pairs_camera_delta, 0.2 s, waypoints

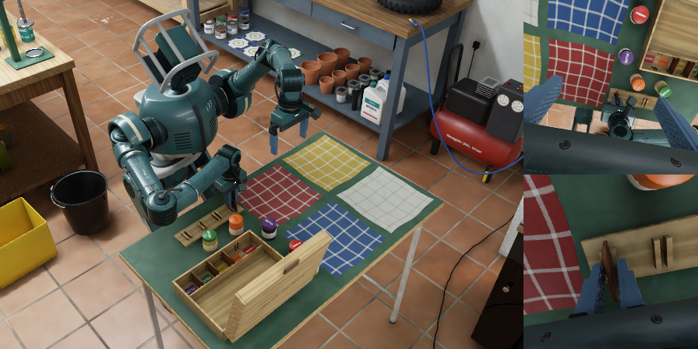R -106 95 1866, 0 75 66, -73 45 -51, 17. L 80 -97 1572, 0 76 65, -73 44 -51, 110. Base. Camera 1333, 0 -76 -65

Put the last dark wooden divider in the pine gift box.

R: position x=+0 y=+0 z=+0 grip=-17 | base forward=+0 left=+0 turn_left=+0.0
